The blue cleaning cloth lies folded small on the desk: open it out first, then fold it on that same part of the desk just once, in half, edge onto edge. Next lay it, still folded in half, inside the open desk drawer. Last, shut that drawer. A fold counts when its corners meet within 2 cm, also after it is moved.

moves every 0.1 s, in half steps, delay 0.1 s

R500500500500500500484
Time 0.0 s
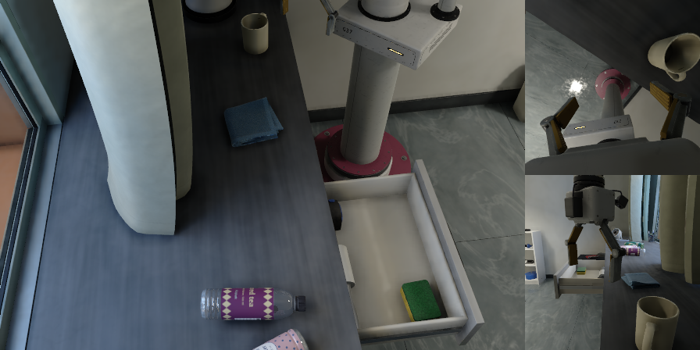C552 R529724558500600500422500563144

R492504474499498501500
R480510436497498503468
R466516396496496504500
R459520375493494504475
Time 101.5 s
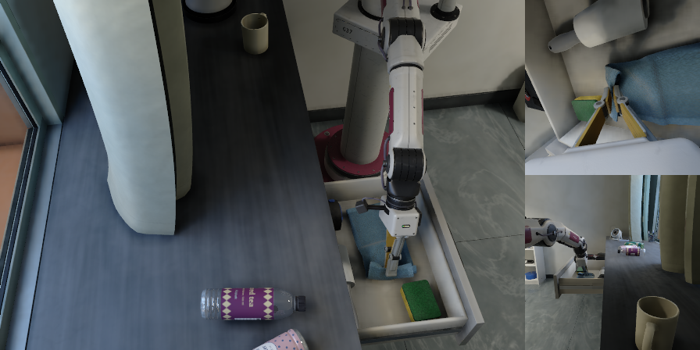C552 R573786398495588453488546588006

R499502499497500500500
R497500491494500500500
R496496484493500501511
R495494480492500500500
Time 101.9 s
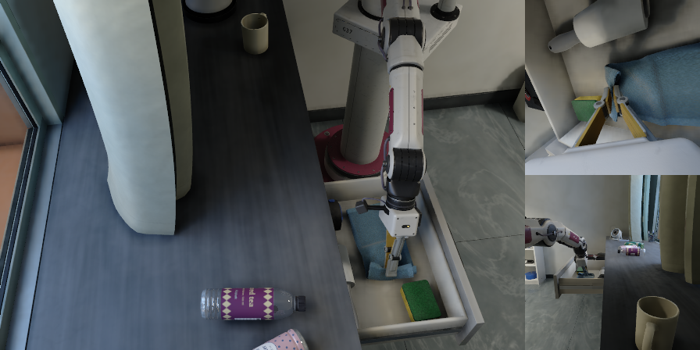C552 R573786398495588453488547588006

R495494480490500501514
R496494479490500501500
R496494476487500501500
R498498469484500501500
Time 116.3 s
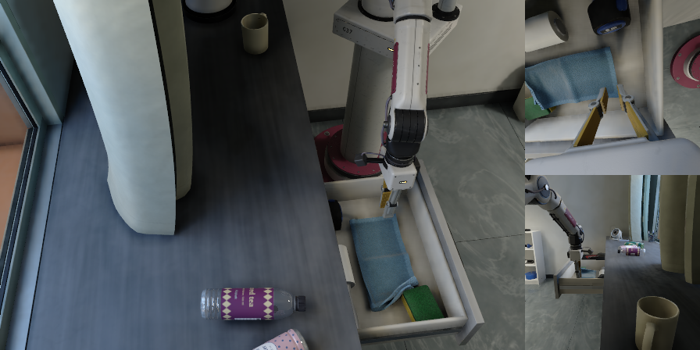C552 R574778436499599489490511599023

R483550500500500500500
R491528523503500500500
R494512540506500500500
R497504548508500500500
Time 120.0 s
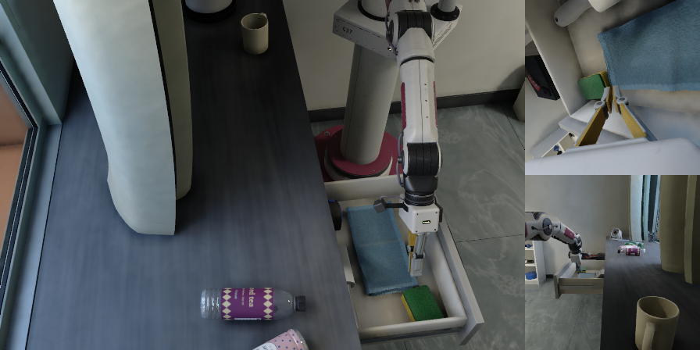C552 R587780395505585448492552585000

R506538500
R499518493
R497504489
R496502487
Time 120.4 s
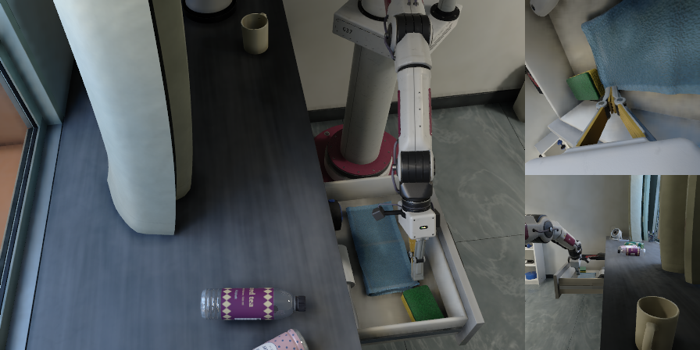C552 R589787395509584446494554584000

R496500487
R496500490
R496496493
R493482498500500503500
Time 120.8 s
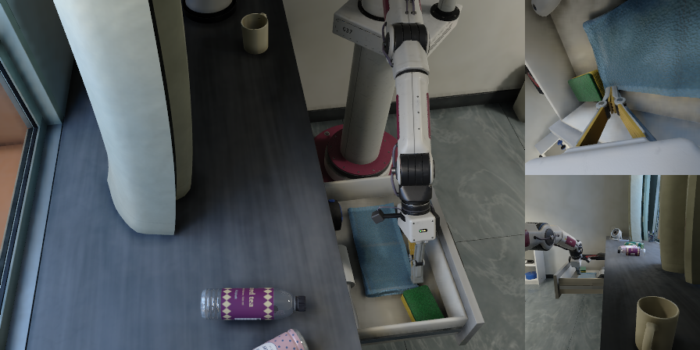C552 R588787393509584446494554584000

R487458504503502509500
R480440508505502514500
R473436510508504520500
R472450508508504520500
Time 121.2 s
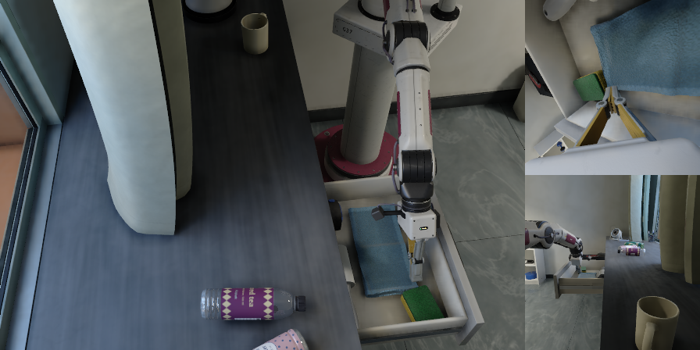C552 R586783393506585447492553584000

R479468504
R489484503503502509500
hold
hold
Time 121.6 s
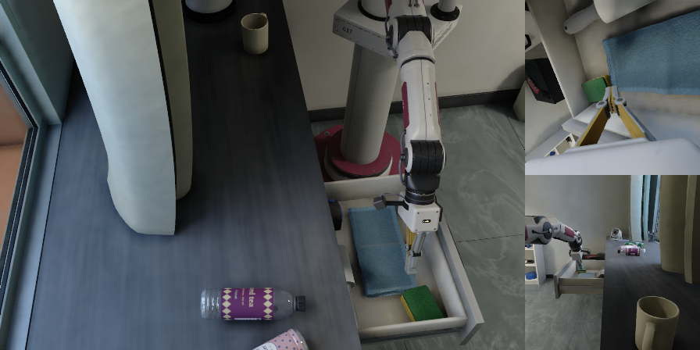C552 R583776394498587450490550586000

hold
R499498499500512494500
R497494500499524487500
R496492499499534482500
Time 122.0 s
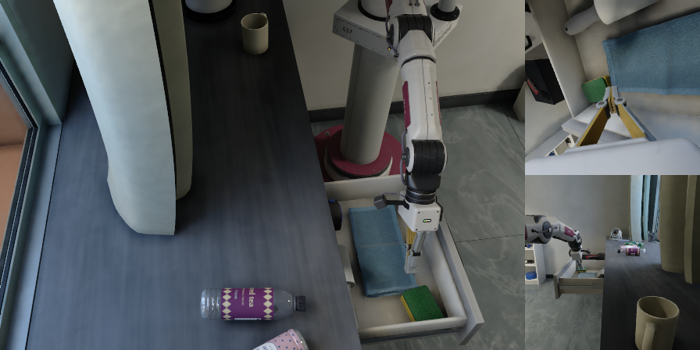C552 R583776394497587450490549586000

R496490499497538477500
R494492500499540476500
R494492500499540476500
R494492500499540476500
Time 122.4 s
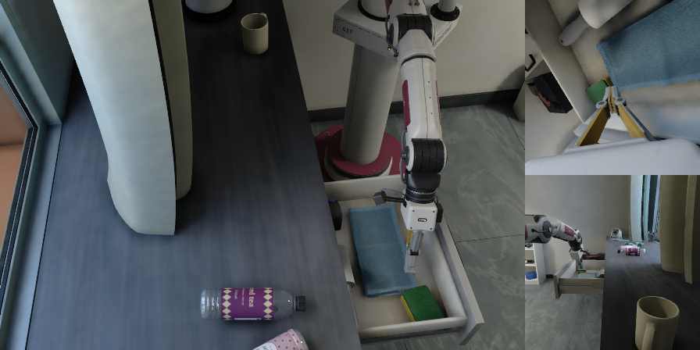C552 R582775394497587450512550586000

R494492500499540479500
R494492500499540479500
R494492500499540479500
R496492499497540477500
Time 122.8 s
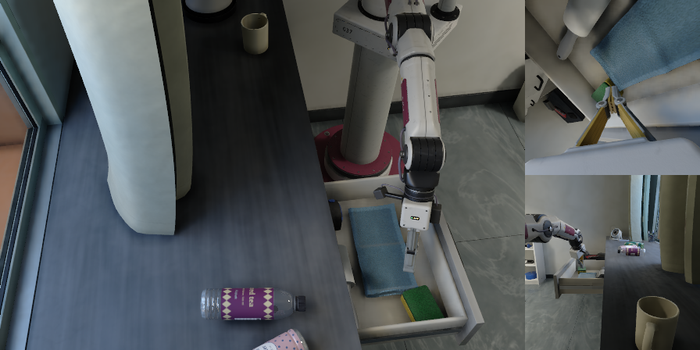C552 R581773394497587450536547580000

R494492497499538479500
R496494499499528484500
hold
hold
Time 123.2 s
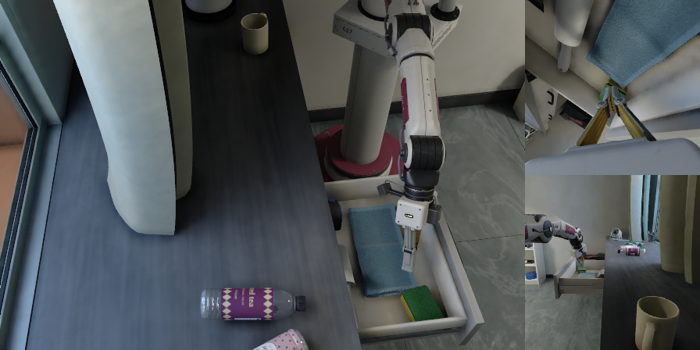C552 R580772394497587450557543570000

R500498500
hold
hold
R518528499499500499500
R535554496497500497500
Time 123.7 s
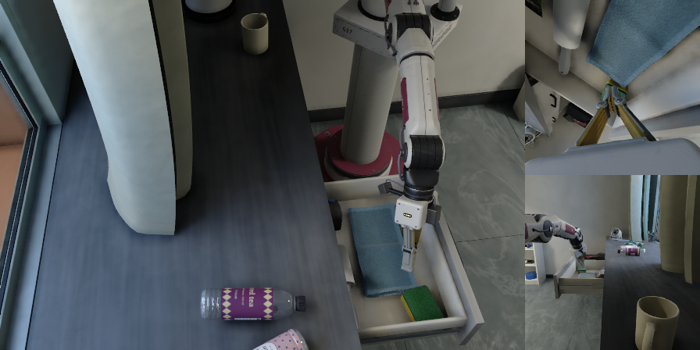C552 R580772394497587450559542569000

R544572496496500496500
R537570495
R523558497496500499500
R510552499
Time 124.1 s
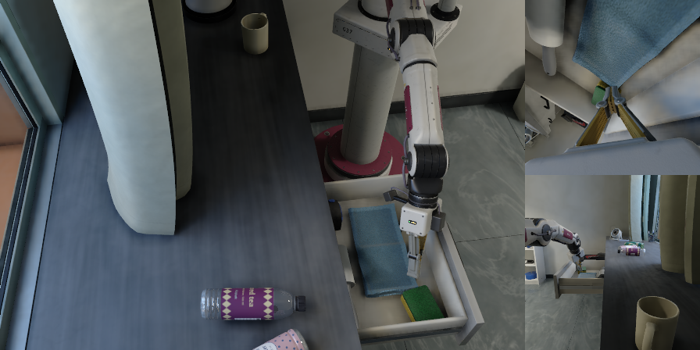C552 R585780394498586449560542568000

R501534499
R496520499
R490506496
R486502497
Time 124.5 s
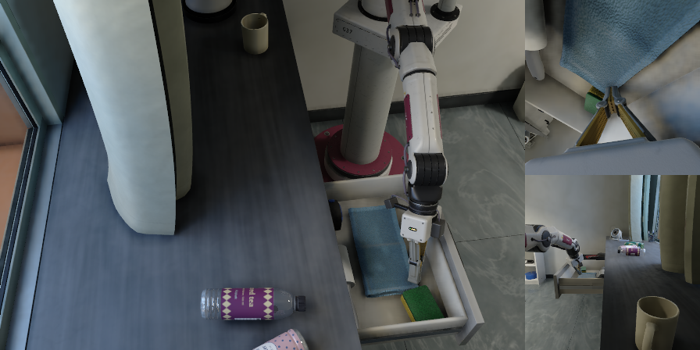C552 R587787393498585448560543568000

R482502498
R480500500
R484498501
R490492498
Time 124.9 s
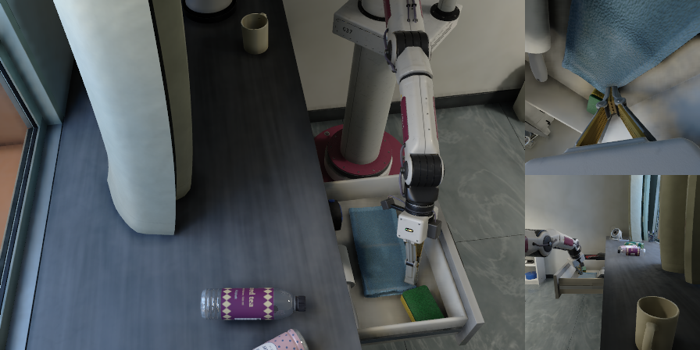C552 R584787393498585448560543567000

R492474497
R487458498
R483442500500500503500
R476436501
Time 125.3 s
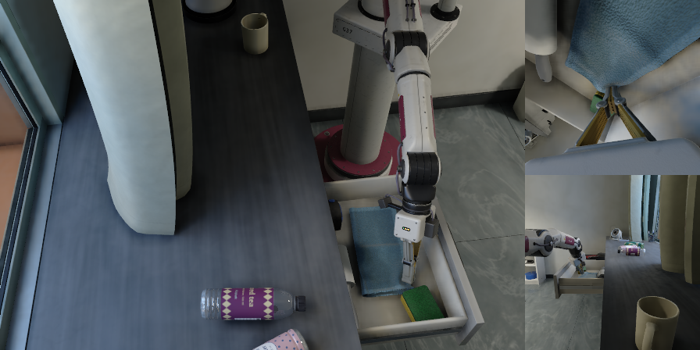C552 R582785393498585448560543567000

R470434501501500504500
R467442501
R477460500
hold
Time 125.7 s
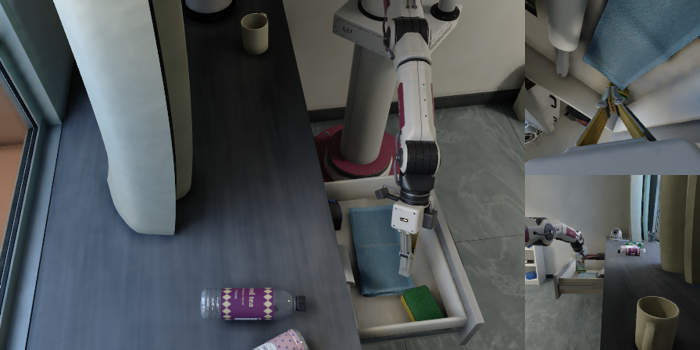C552 R578775393497585448559544568000

hold
hold
hold
R520524500496500501500
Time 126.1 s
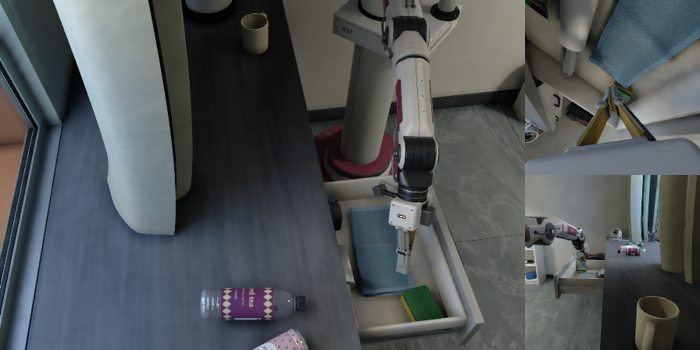C552 R577772393496585448559544568000

R540546501492500500500
R552564502490500498500
R547566502
R533560502494500500500
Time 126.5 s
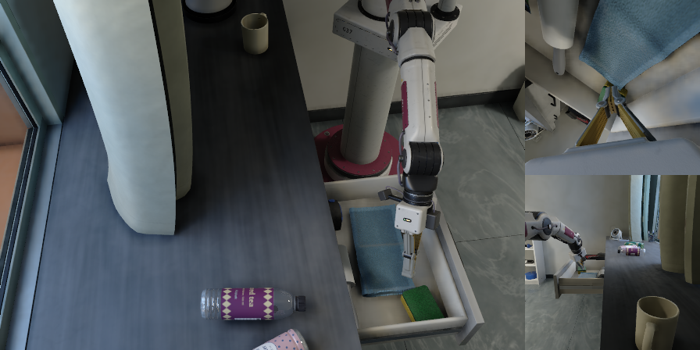C552 R582779393496584445560546566000

R520556500497500500500
R506540500
R500524500
R494508497
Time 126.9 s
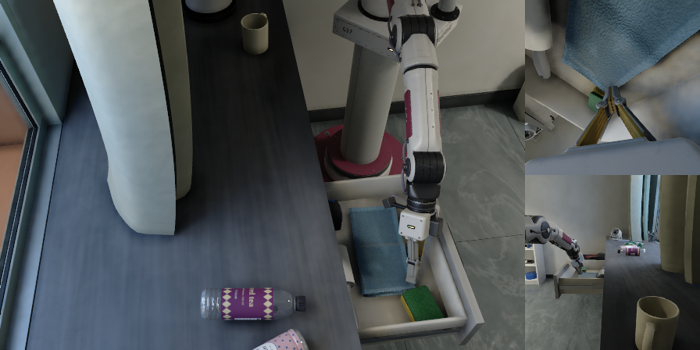C552 R585786393496583444560547565000

R487500496
R484500496
R482502496
R484502496
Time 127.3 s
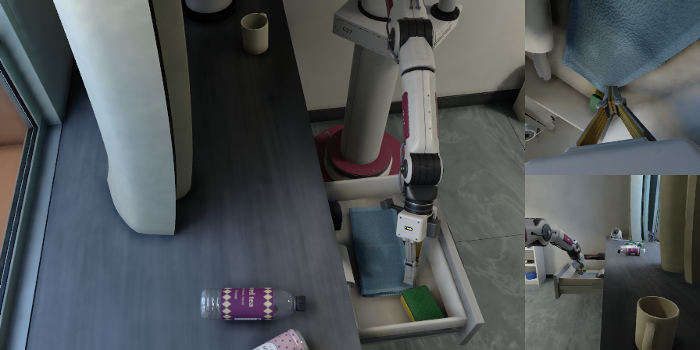C552 R584787392497583444560547565000

R486502497
R492498497
R494494500
R489466503
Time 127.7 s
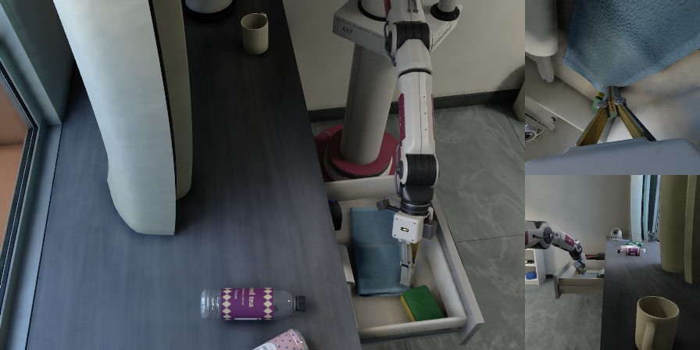C552 R582787392497583444560547565000

R477430505501500501500
R469410505504500501500
R463414505506500503500
R470442504
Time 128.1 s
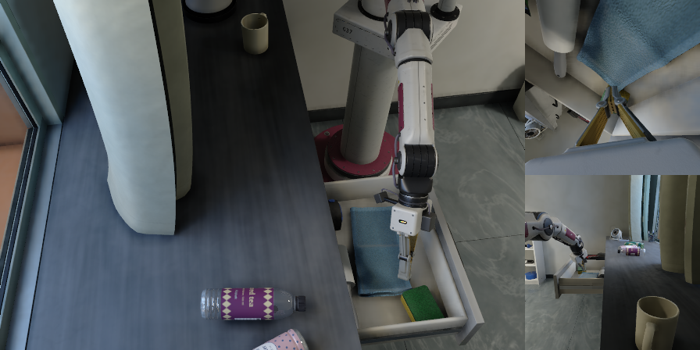C552 R578778392496583444559547566000

hold
hold
hold
hold
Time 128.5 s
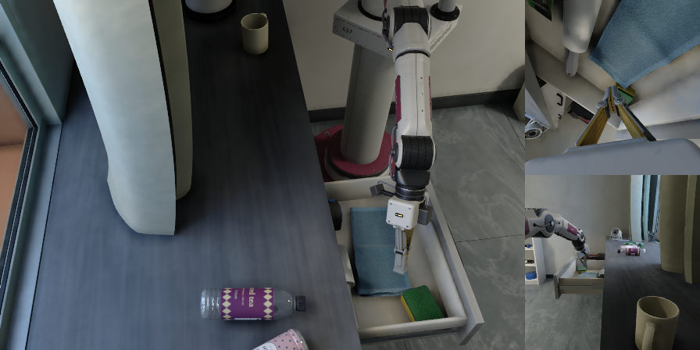C552 R575772393495584446559546566000

hold
R505486514506488506500
R511470526513476513500
R516456537518466519500
R521454544522460520500
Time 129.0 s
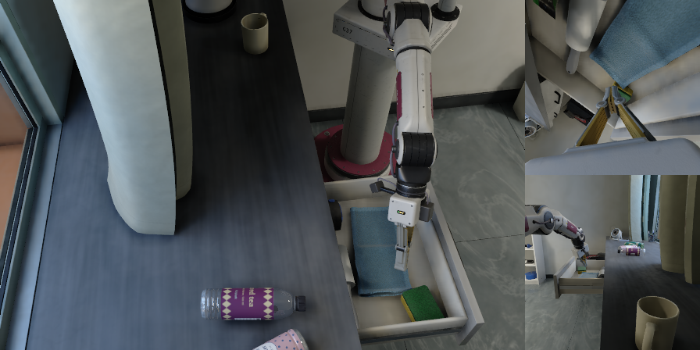C552 R576770395496585448553546571000

R526454547521460521500
R529454550520460523500
R538454553518460524500
R542454554517462528500
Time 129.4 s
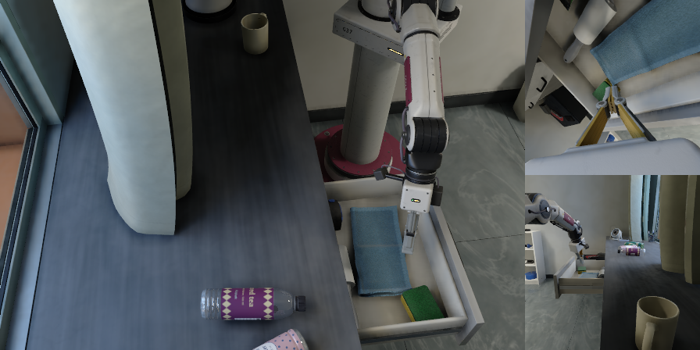C552 R580762402496590456530543585000

R547456557517462528500
R550458557515462530500
R549460556514464528500
R546464550514466526500
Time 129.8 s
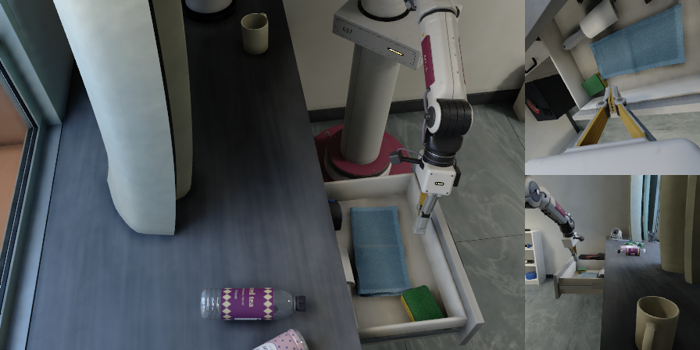C552 R587756410490592463505538592000

R532474536510476519500
hold
hold
hold
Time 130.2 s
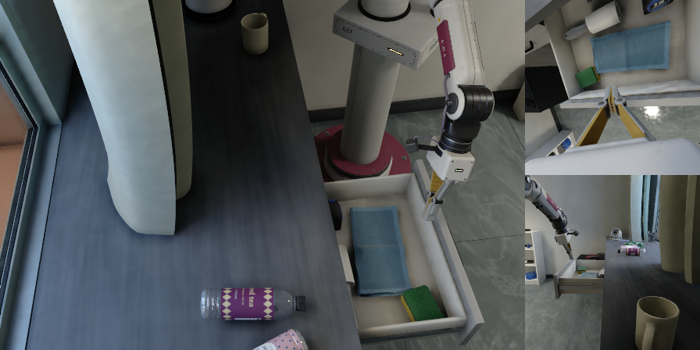C552 R592752416486593465490534594000

hold
R494508491497514491500
R490516484496528484510
R483522477492540477507
R483524474492544474508
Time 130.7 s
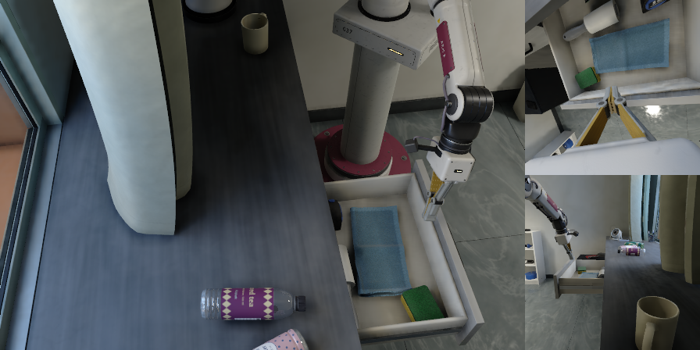C552 R592752415486593466496534594000

R482522473492546474500
R481524474492546474500
R481522474492546474500
R482524476490546476505
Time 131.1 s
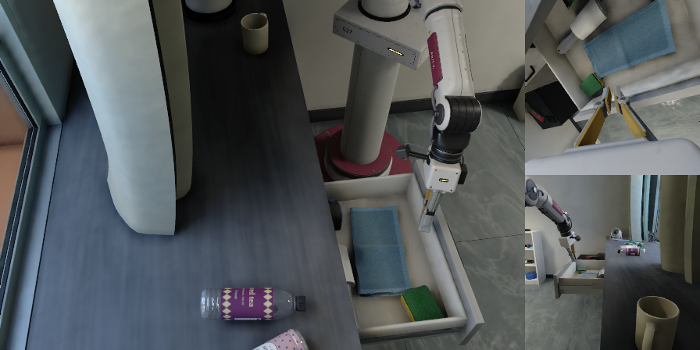C552 R589756411490593465523537590006

R483522474490546476500
R483524474490546476500
R483524474490546473500
R485526476490546473504
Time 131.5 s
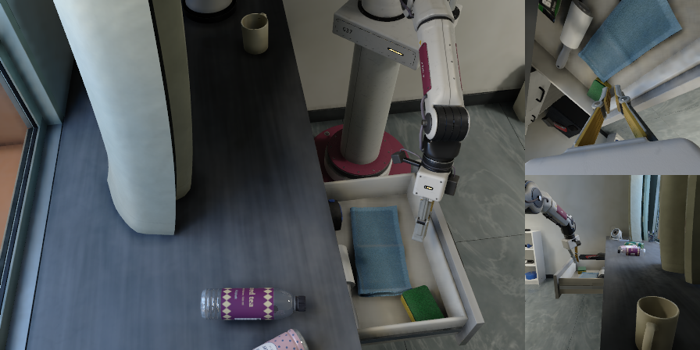C552 R587760407494592462549536579011

R488526476490546473500
R489528474490546476500
R490532473490546476500
R490536470489546474500
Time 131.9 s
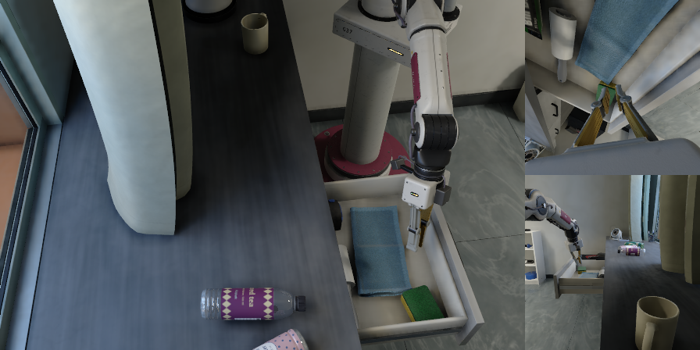C552 R584764404497591459572531562015

R492542469489544472500
R493546467488544473500
R498550466486544472500
R500552466486544472500
